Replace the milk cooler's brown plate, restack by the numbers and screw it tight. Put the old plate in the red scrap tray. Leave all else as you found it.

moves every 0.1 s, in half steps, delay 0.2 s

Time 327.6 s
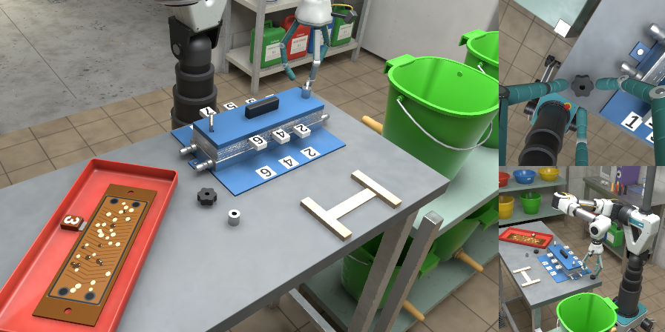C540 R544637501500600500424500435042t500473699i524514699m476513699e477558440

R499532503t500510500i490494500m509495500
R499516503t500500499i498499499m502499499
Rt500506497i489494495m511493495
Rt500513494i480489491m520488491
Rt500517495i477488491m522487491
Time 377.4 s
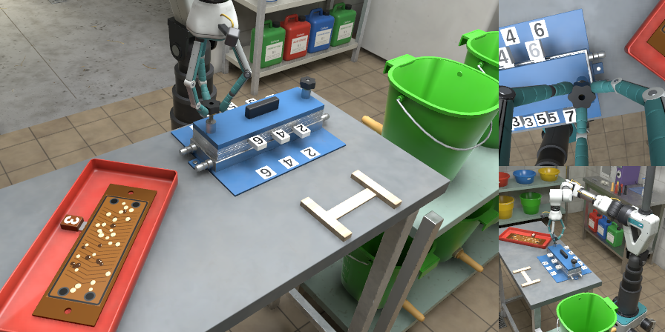C540 R491617433500600500400500508025t500481698i517509699m484509699e401559443

R499512504
R501512502
R501512502
R501508502
hold
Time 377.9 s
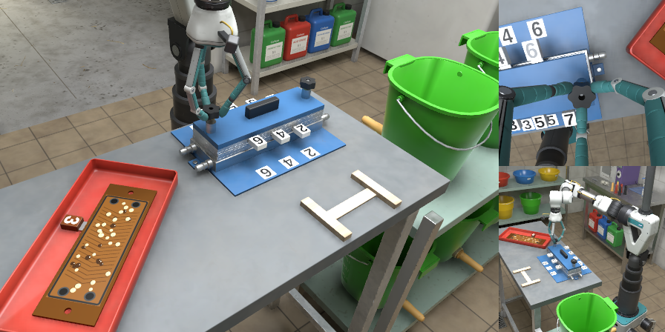C540 R491620434500600500400500508025t500481698i517509699m484509699e401560443

hold
R501500502500546500500
R501500502500594500500e494500502
R501500502500632500500
R501500502500644500500
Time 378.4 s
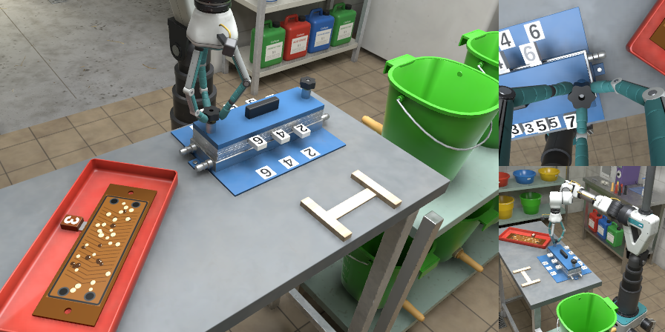C540 R491621434500600500402500519025t500481698i516509699m484509699e401561443

R501500502500648500500e497496503
R501500502500650500500
R501500502498650501500
R499500503498650501500
R499498503500650500500e495496504
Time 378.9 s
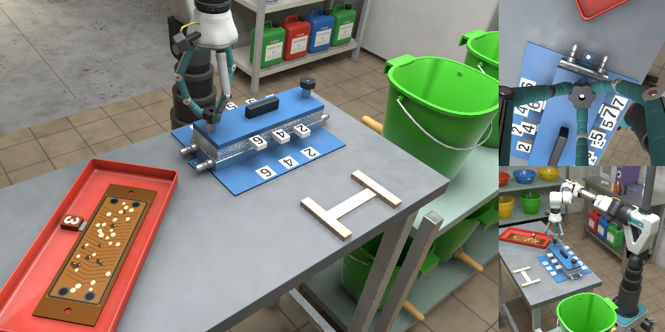C540 R491621433500600500465500594025t500481698i517509699m484510699e401559443

R499498503500650500500
R499498503500650500500
R499500503500650500500
R499498503500650500500e494502502
R497498503500650500500
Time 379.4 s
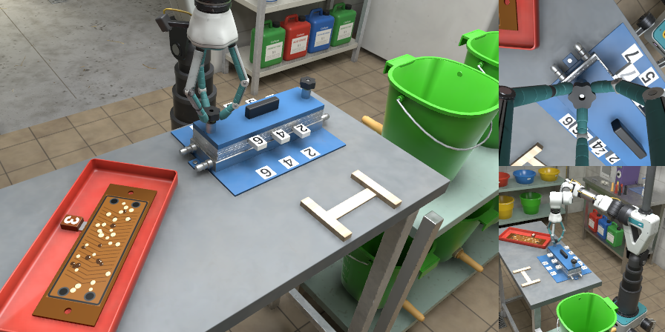C540 R491621433500600500564500577025t500481698i517509699m484510699e401559444

R499498504500650500500t500514496i476490491e495494504
R499500504500650500500
R499498504500650500500
R499498504500650500500
R499498504500650500500e495494504
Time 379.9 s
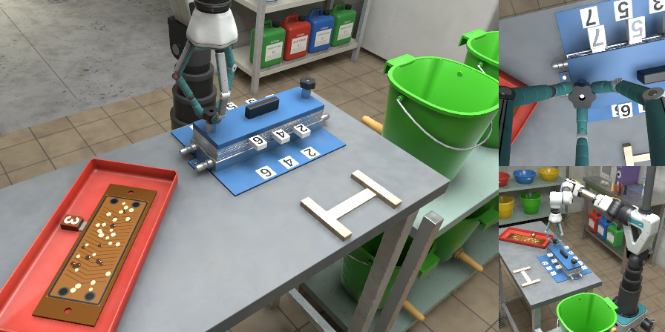C540 R491621434500600500598500482025t500481698i516510699m484510699e400558444

R499498504500650500500
R499498504500648500500
R501498504500648500500
R501498504500650500500
R501498504500650500500e499494503
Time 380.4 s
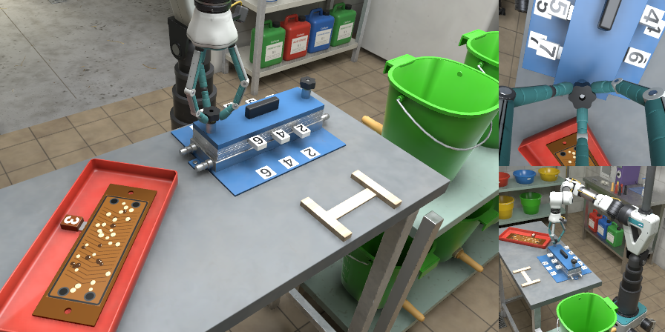C540 R491621434500600500533500405025t500481698i517510699m484510699e400557444

R501498504500650500500
R501498504500642500500t500511496i482492493m518490493
R501498504500602500500t500504499i494497498m506497498
Rt500499500i501500500m499500500
R501498504500514500500t500498500i501501500m499500500
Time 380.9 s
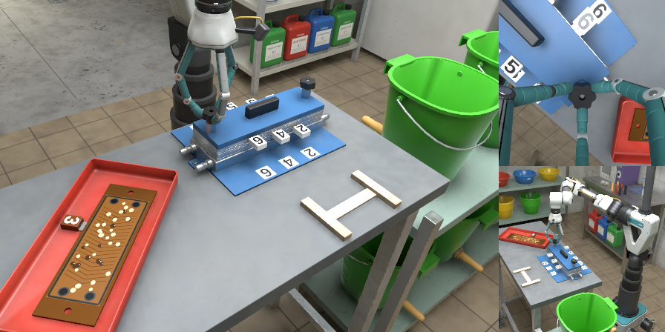C540 R491621434500600500435500424025t500481698i517510699m484510699e401556444

R501498502500486500500t500498500i501501500m498500500
R499498503499440498500t500498500i501501500m498500500
R499496503499398498500t500494500i505503500m494503500e494506502
R499498504500366500500t500494501m494503500
R499496504500354500500t500495501
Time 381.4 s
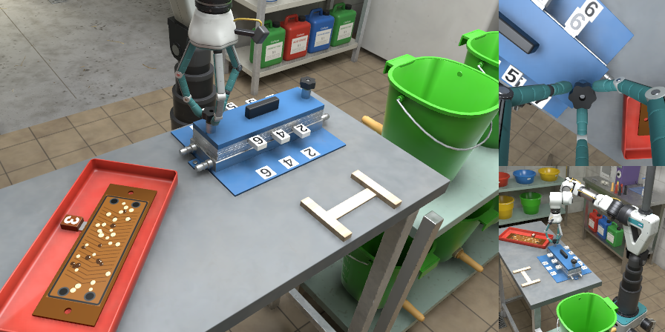C540 R491621434500600500438500422031t500478698i520511699m481511699e401556444

R499498504500348500500i502501500
R499498503500348500500t500498500e498506501
R499498503500346500500t500499500
R499496503500348500500
R501496502500346500500
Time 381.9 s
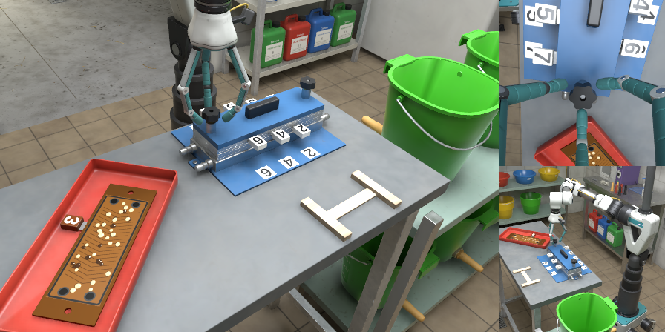C540 R491621434500600500536500407044t500472699i525514699m475514699e400557444

R498498501500348500500e498506501
R498498501500346500500
R501498502500346500500
R501498502500346500500
R501498502500348500500e496508499
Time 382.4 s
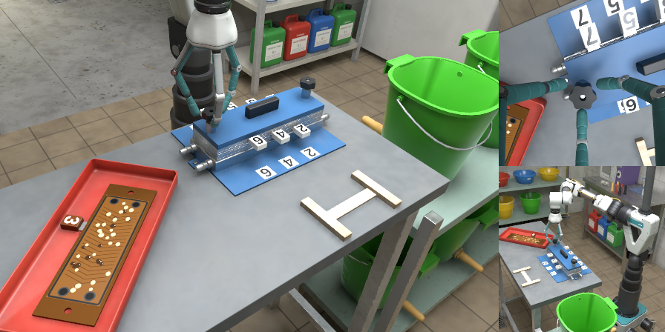C540 R491621434500600500599500488044t500471699i525514699m475514699e400558444

R501496502500348500500
R501496502500348500500
R501498504500346500500e498504501
R501498502500346500500
R501498504499346498500
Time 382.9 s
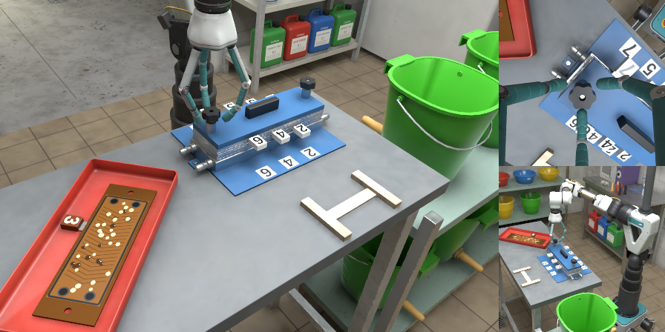C540 R491621433500600500558500582044t500471699i525514699m475514699e401559444

R501496504499346498500
R501498504499348498500e496506501
R501498504500348500500t500502500i498499500m502499500
R501496504498348501500t500507500i494496500m507496500
R501496504498354501500t500511500i491495500m510494500
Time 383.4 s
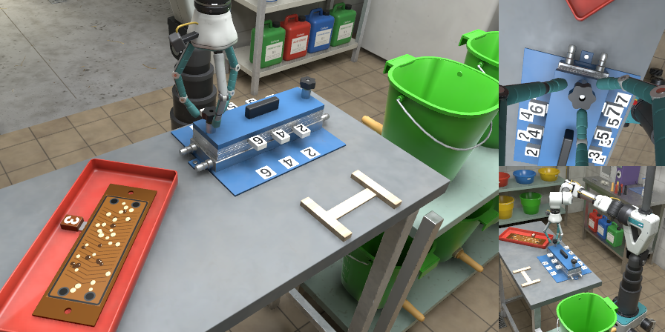C540 R491621433500600500455500589044t500471699i525514699m475514699e401560443

R501498504500394500500t500511500i491495500m510494500
R499498504500440500500t500499500i499500500m502499499
Rt500504498i492495497m510495496e495496504
R499498503t500511495i483488492m519491492
Rt500516494i478487491m522488491
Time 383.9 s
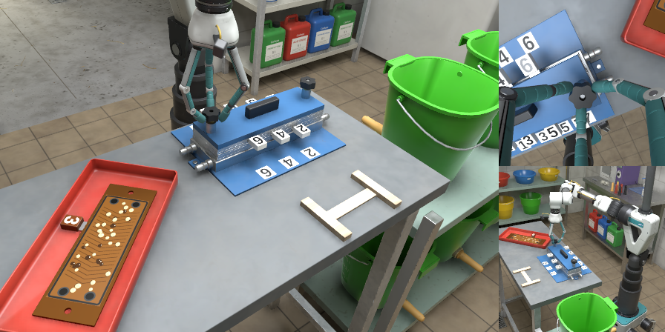C540 R491621434500600500405500531029t500479699i518511700m481510700e401561443

hold
Ri480488492
R501496502500528500500m522488491
R501496502500574500500
R501496502500618500500
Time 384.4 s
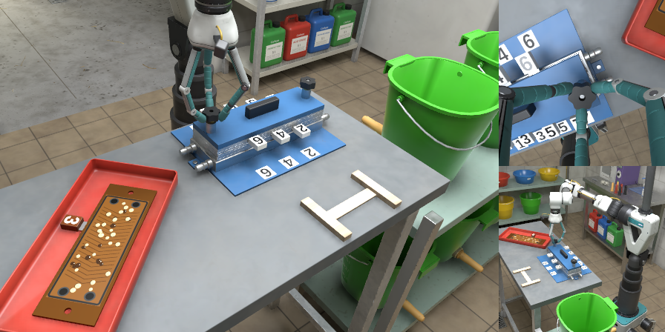C540 R491622434500600500405500530025t500481698i516510698m483509699e401560443

R499496503500642500500
R499496503498652501500e497496503
R499496503498654501500
R499496503498654501500
R499496503500656500500
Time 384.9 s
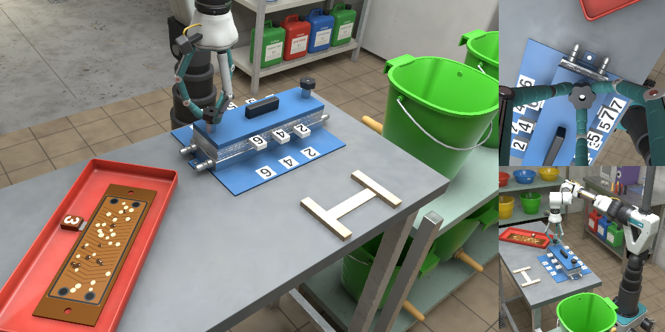C540 R491622433500600500460500591025t500481698i517510698m483509699e401560443

R499496503500656500500t500513496i479489492m521487491e494500502
R499496503500656500500
R497496503500656500500
R497496505500656500500e497498503
R499496504500656500500
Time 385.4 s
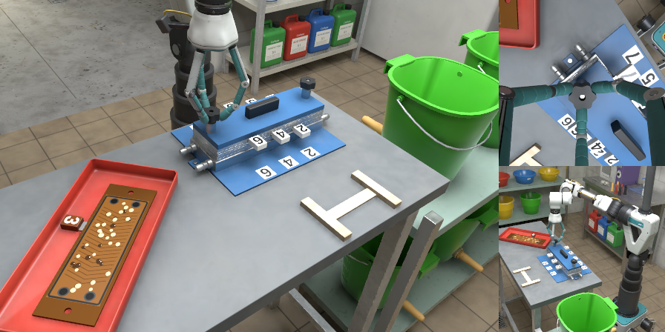C540 R491622433500600500563500578025t500481698i517510698m483509698e401559444

R499496504500654500500
R499496504500654500500e497494503
R499496504500656500500
R499496504500656500500
R499496504500656500500
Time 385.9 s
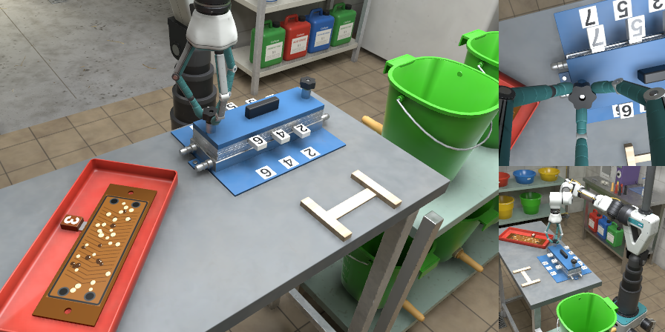C540 R491622433500600500598500480025t500481698i517510698m483509698e400559444

R499496504500656500500e499496503
R501496504501656502500
R501496504500656500500t500510497i482492493m518490493
R501496504500654500500t500507498i486494495m514492495e499494503
R501496504500654500500
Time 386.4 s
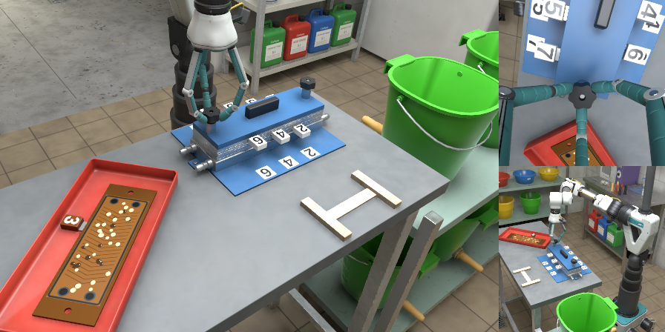C540 R491622434500600500526500403025t500481698i517510698m483509698e400557444

R501496504500656500500
R501496504500630500500t500504499i493497498m507496498
R501496504500582500500t500501500i499500500m500499500
R501496504500532500500t500499500i501500500m499500500
R501496504500502500500t500498500i501501500m499500500
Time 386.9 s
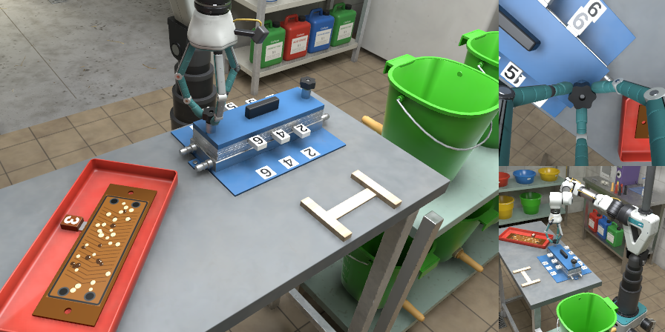C540 R491622434500600500431500428027t500480698i517511699m483510699e400556444

R501496504500464500500t500498500i501501500m499500500
R499496504500418500500t500497500i502501500m498501500e496504501
R499498503500378500500t500495501i505502500m494503500
R499498503500356500500t500495501e492502502
R499498503500348500500t500496501m496503500
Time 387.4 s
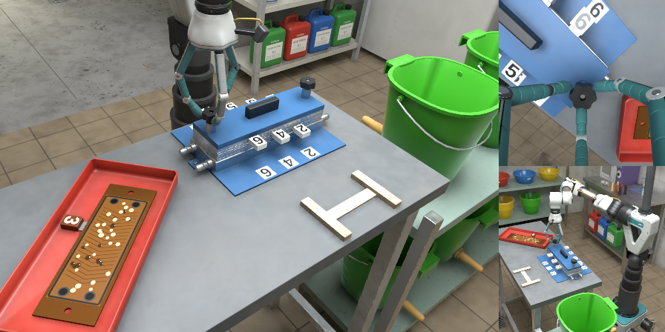C540 R491622434500600501445501416033t500477698i520512699m480511699e401556444

R499496503499344498500t500497500i502501500
R499498504500344500500t500498500
R499498503500344500500e496512499
R499498503500344500500
R499496503500344500500e496504501
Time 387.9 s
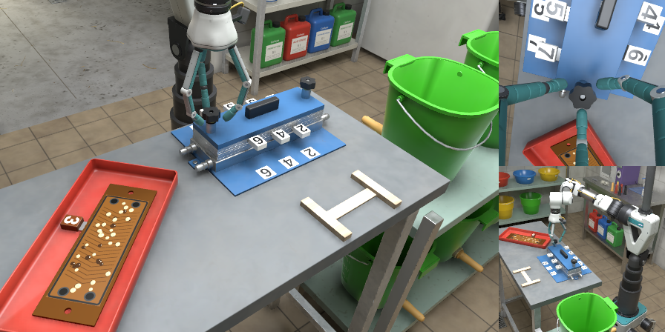C540 R491622434500600500547500412044t500471699i525514699m475514699e400557444

R499496503500344500500
R501496502500344500500
R501498502500344500500
R501498502500344500500e498504501
R501498502500344500500
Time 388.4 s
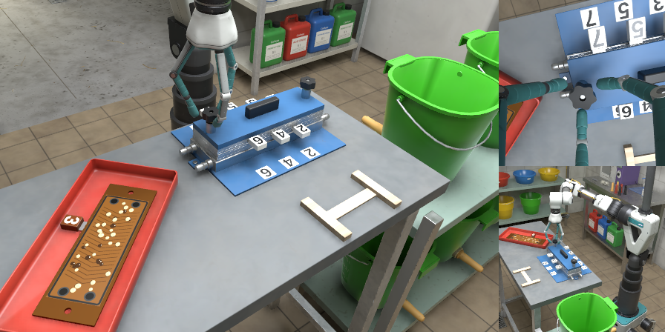C540 R491621434500600500600500503044t500471699i525514699m475514699e401558444

R501496502499344498500
R501498502500344500500
R501498502500344500500e496510499
R501498504500344500500
R503496503500344500500e494500502
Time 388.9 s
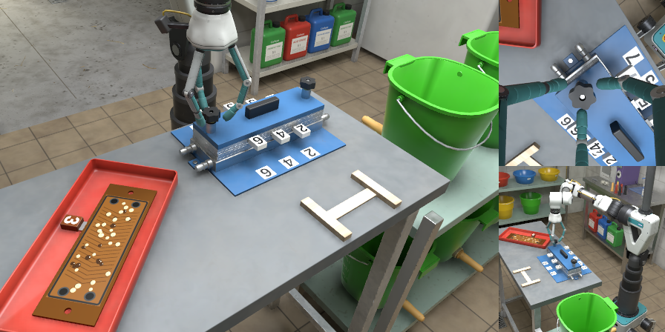C540 R491622433500600500543500590044t500471699i525514699m475514699e401559444

R501498504500346500500
R501498504499346498500
R501498504499344498500t500505500i496498500m504498500
R499498504500344500500t500510500i491495500m509495500e498506501
R501496504500370500500t500511500i491495500m510494500
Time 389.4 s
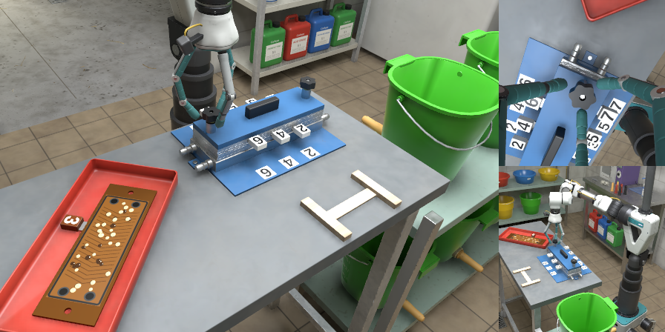C540 R491622433500600500439500579044t500471699i525514699m475514699e401559443

R501496504500418500500t500510500i491495500m509495500
Rt500503498i496497498m504498498
Rt500508496i487491494m514493494
Rt500515493i479485490m523489490
Rt500510497i486490495m516494495
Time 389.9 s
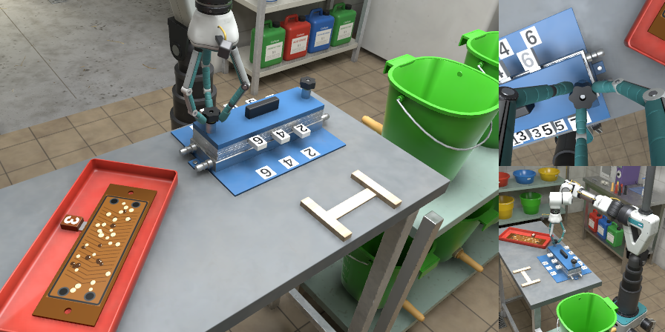C540 R491622434500600500403500523028t500481699i517511699m482509700e401560443

R501496502498506501500m515494495
R501496502498544501500i487490495
R501496502498588501500
R501496502500624500500t500510497i485490494m516493494e494502502
R498496501500640500500t500512496i482489493m518491493
